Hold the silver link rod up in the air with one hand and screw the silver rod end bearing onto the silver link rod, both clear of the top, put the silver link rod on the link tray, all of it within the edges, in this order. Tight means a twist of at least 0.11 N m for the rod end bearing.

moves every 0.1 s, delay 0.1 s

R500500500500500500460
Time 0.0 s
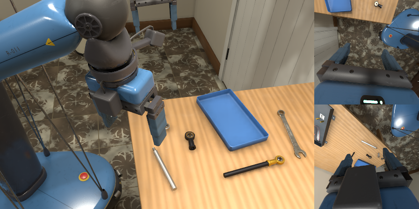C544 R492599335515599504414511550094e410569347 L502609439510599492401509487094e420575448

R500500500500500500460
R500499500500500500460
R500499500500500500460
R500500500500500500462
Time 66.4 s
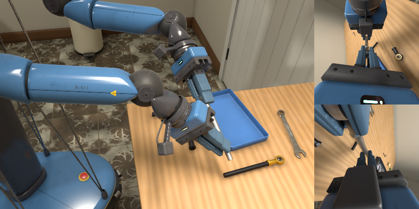C544 R541633350576563483561422483011e418578355 L532621373533544417474589537012e436587445

L500500499519525453500
L500499499519524453500
L500499499519525453500
L500500499519525453500
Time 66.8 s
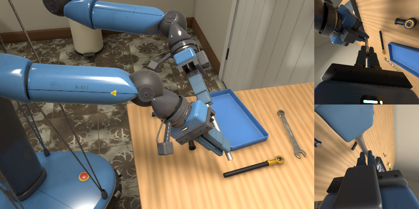C544 R541633350576563483561422483011e418578355 L532621373533545417553564556012e436587445

L500500500519525453500
L500500500519525453500
L500500499519525453500
L500500499519525453500
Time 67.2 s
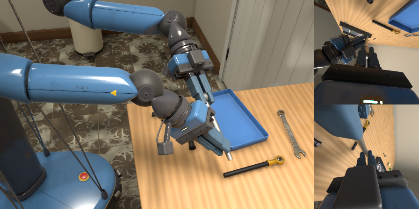C544 R540633350576563483561422483011e418578355 L532621373533544417594493534012e436587445

L500499499519525453500
L500499499519525452500
L500500500519525453500
L500500500519525453500
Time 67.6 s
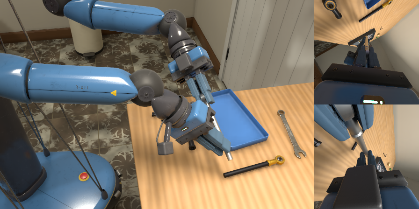C544 R541633350576563483561422483011e418578355 L532621373534544417567427488012e436587445

R500499501500500500510 L500500499518524456500
R500499500500499500507 L500500499511514473500
L499500499503505491500
hold
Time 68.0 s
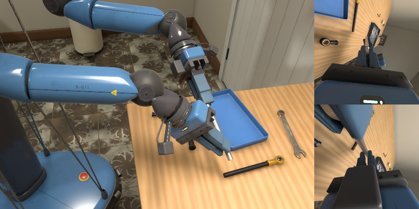C544 R541633350576563483561422483014e418578355 L532621373534544417516410459012e436587445

R499500501
R502502503
R505504505500500500482 L500499501
R504503503
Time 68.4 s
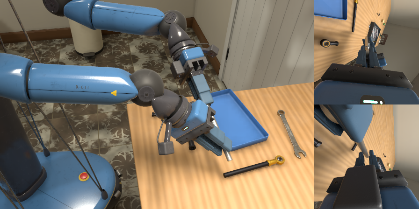C544 R541633351576563483561422484012e420577356 L532621373533544417516410459012e436587445

R502501501
hold
hold
hold
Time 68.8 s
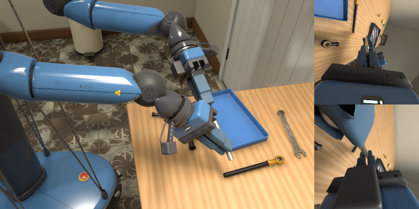C544 R542634351576563484561423483011e420577356 L532621373534545417516411458012e436587445

L498498499502504493500
L499498499504507488520
L499498499503506492500
hold
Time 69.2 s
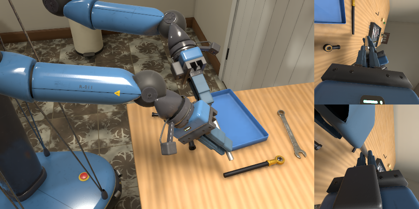C544 R542634351576563484561423483011e420577356 L532621373534545417504411454022e436587445

hold
hold
hold
L499500500491489520500
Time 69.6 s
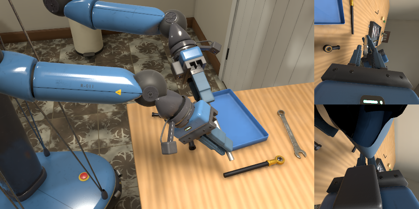C544 R542634351576563483561422484011e420577356 L532621373533544417503411454032e436587445

L499500500483478541500
L499500500481475548500
L500499500481475548500
L500499500481474548500
